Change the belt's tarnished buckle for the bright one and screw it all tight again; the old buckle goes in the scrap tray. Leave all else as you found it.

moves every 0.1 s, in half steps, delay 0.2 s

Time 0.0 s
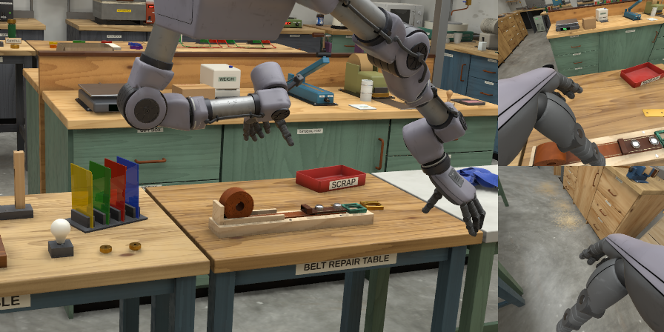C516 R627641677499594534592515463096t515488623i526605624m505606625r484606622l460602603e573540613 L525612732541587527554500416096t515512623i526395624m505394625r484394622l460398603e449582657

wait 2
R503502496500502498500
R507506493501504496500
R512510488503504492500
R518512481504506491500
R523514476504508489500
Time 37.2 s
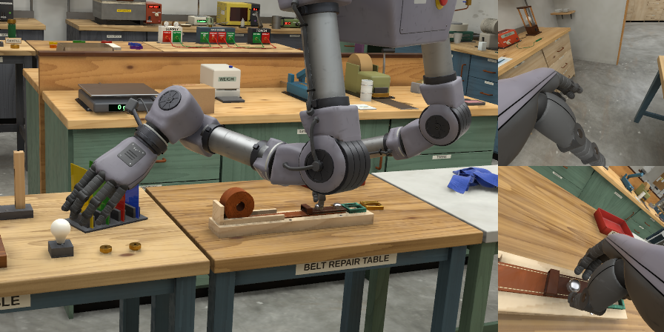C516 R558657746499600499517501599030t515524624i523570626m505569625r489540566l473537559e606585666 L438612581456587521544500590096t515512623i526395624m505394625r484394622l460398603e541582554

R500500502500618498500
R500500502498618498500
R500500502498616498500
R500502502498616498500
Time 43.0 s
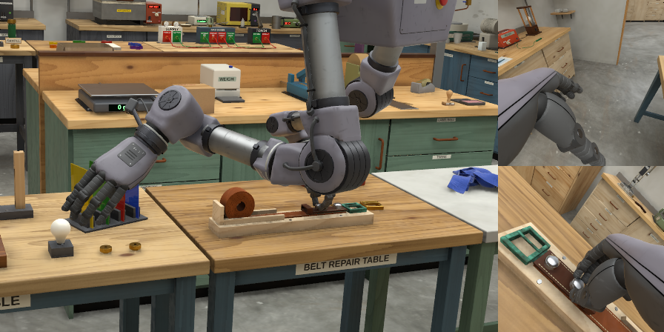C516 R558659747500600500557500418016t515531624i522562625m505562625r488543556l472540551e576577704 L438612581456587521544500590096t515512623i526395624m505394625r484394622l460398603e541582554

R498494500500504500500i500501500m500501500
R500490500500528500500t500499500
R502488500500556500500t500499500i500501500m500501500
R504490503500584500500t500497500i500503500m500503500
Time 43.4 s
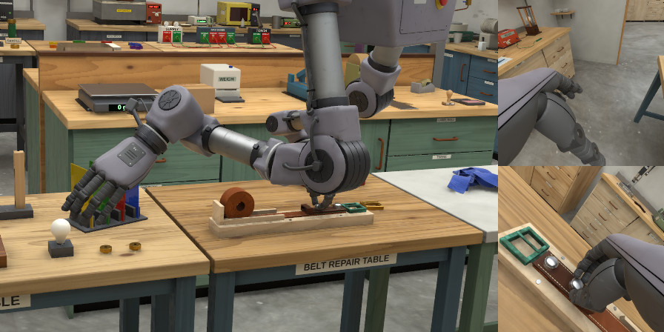C516 R558658747500600500555500417019t515529624i522564626m505563625r488543556l472540551e578577704 L438612581456587521544500590096t515512623i526395624m505394625r484394622l460398603e541582554

R504496501500604502500t500495500i501506500m500506500r500498504l500498503
R504498499498614502500r500499505l500499504
R505498497498616502500r500499505l500499504
R500498498500616502500r500499505l500499505
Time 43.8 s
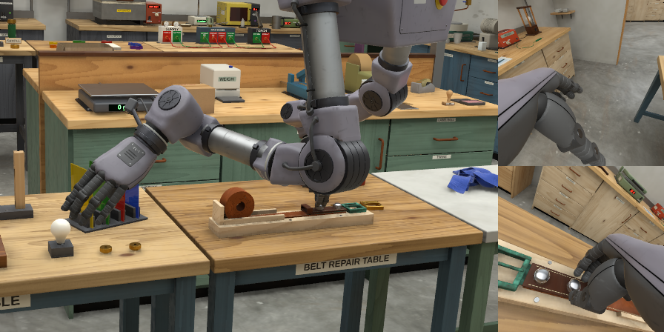C516 R558657747500600501506501400025t515526624i522567626m505566625r488543557l472540552e588576708 L438612581456587521544500590096t515512623i526395624m505394625r484394622l460398603e541582554

R502500498500616502500r500499504
R501500496500616502500r500499504l500499503
R501500496500616502500
R501500496499614504500
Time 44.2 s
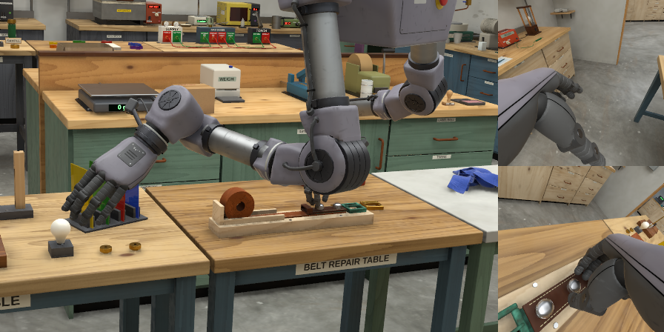C516 R558657747501600501431501427030t515524624i522570626m505569625r489541564l473538558e612574707 L438612581456587522544500590096t515512623i526395624m505394625r484394622l460398603e541582554

R500502498502614502500
R500502498502608502500
R496500497502602502500
R496498499504596503500
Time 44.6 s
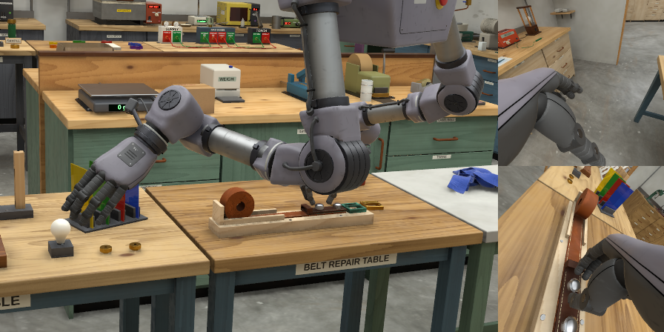C516 R559657746502600499400502499030t515524624i523570626m505569625r489540566l473538559e629571696 L438612582456587522544500590096t515512623i526395624m505394625r484394622l460398603e541582554

R496498499504596501500
R498500498502598500500
R498502500502602500500
R498502500502604500500
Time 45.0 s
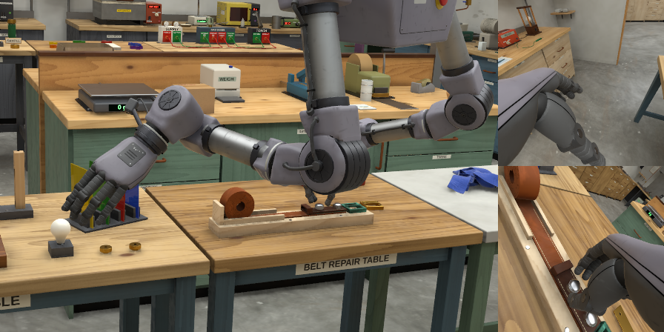C516 R558657746500600499423501564030t515524624i523570626m505569625r489540566l473538559e628577678 L438612581456587521544500590096t515512623i526395624m505394625r484394622l460398603e541582554

R498500502502610498500
R498500502502614498500
R497500504502614498500
R498500502500616498500
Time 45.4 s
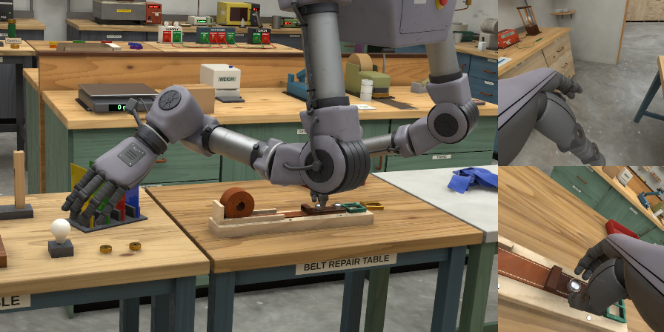C516 R558657746499600499486501599030t515524624i523570626m505569625r489540566l473538559e616583667 L438612581456587521544500590096t515512623i526395624m505394625r484394622l460398603e541582554

R500498502500618498500
R500498502500616498500
R500500502498616498500
R500500502498614498500
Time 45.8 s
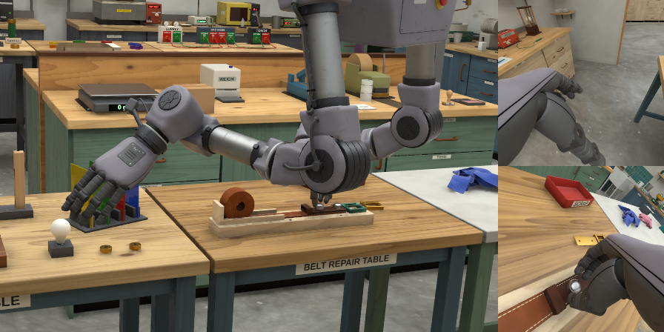C516 R557657747499600500562501578030t515524624i523570626m505569625r489540566l473538559e596586669 L438612581456587521544500590096t515512623i526395624m505394625r484394622l460398603e541582554

R502504502498618498500
R502508502498616498500
R502508500498600498500
R502506500496578497500
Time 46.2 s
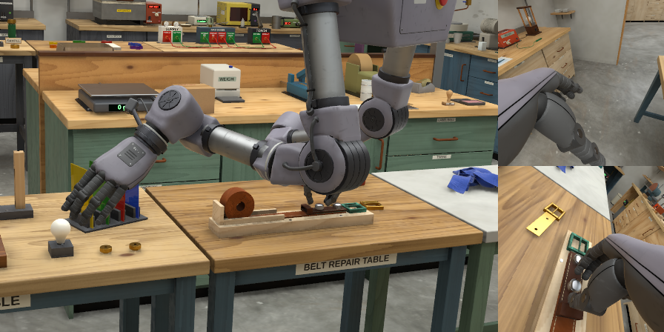C516 R557657747499600501600501508030t515524624i523570626m505569625r489540566l473538559e581584683 L438612581456587521544500590096t515512623i526395624m505394625r484394622l460398603e541582554

R502504498496548499500
R502500502498518500500
R502500498500504500500
hold
